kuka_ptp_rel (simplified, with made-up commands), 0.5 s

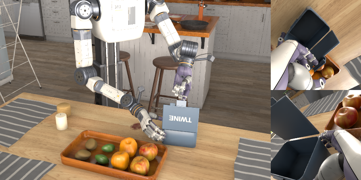R joints 6 5 -20 78 -33 -13 118, 626 -79 827, 61 69 -38, 75 -66 0, 96, tips 15 -14 122, 21 113 120, 4 110 124, -12 108 121, -28 104 102. L joints 47 1 -33 72 36 -79 162, 693 -52 1003, 58 -75 -32, 20 -25 95, 19, tips 15 -23 124, 15 -71 126, 7 -44 74, -10 -40 66, -21 -40 59. Torso joints 782. Base. Camera 1565 -804 1535, -78 47 -40, 52 86 0

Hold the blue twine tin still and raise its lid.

R: PTP_REL {A1 0.06, A2 -0.25, A3 0.16, A4 -0.31, A5 -0.24, A6 0.21, A7 0.00}
R: GRIP(94.6)
R: SET_thumb({thumb_x -1.4, thumb_y 0.8, thumb_z -0.2})
L: PTP_REL {A1 10.50, A2 -4.28, A3 -8.98, A4 -21.35, A5 9.31, A6 15.37, A7 -2.44}
L: GRIP(18.9)
